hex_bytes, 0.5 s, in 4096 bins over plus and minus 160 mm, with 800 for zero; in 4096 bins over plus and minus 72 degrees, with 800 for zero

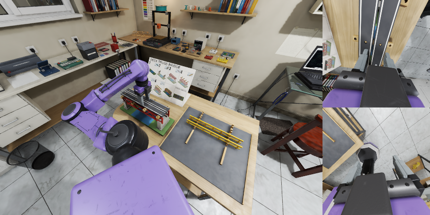R 427 306 -143, 0 100 0, 46 0 -89, 94. L -104 463 496, 0 100 1, -58 0 -82, 48. Head 62 47. Camera 649, 0 73 68, 100 0 0

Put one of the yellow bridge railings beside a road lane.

800800800800800800000DAA6587E68008008007D4800800
